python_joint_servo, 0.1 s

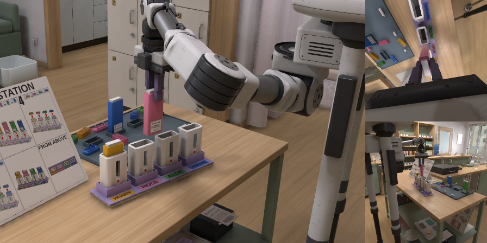R joints -80 104 68 125 -115 -99 63, 584 86 248, 0 0 -100, -93 38 0, 21. Torso joints 667. Base. Camera 18 1185 702, 37 -84 -39, -91 -42 5
arm.servo_j([-1.400, 1.821, 1.181, 2.181, -2.005, -1.731, 1.092])
arm.gripper.move(0.021)
torso.move(0.667)
base.move(0.000, 0.000, 0.000)

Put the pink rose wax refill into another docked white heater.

arm.servo_j([-1.408, 1.807, 1.192, 2.162, -1.984, -1.739, 1.124])
arm.gripper.move(0.000)
